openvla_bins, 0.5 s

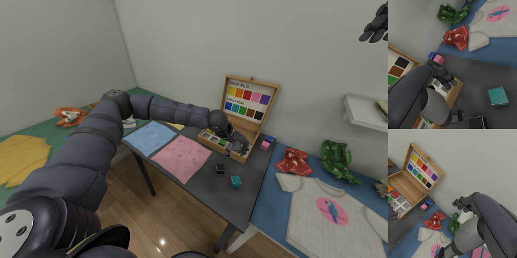R 313 -147 208, 0 77 64, 42 -58 69, 96, tips 15 -12 123, 21 106 124, 4 106 125, -13 107 122, -28 104 102. L 177 109 564, 0 76 65, -95 21 -24, 47, tips 15 -16 124, 24 -78 126, 7 -78 126, -10 -40 66, -21 -39 60. Base. Head 25 40. Camera 1371, 0 -77 -64

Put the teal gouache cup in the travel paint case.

128 128 128 128 128 128 255 128 128 128 128 128 128 128 128 128 128 128 128 128 128 128 134 170 97 128 168 162 136 128 128 128 128 127 128 128 127 128 128 128 128 128 128 128 128 128 128 128 128
